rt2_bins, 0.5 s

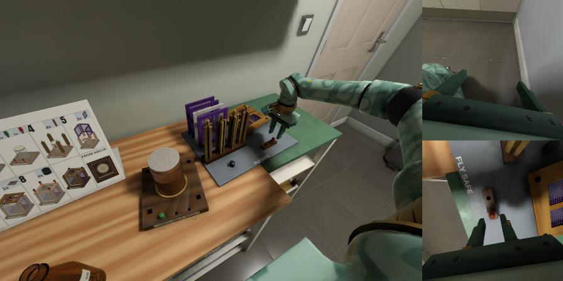R 485 -512 894, 0 1 -100, 100 9 0, 33. L -97 336 468, -71 -1 -71, 12 98 -13, 110. Base. Head -27 44. Camera 149 -37 1351, 64 -32 -70, -45 -89 0

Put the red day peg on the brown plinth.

0 127 129 106 126 129 128 180 128 128 128 128 128 128 0 128 128 128 128 128
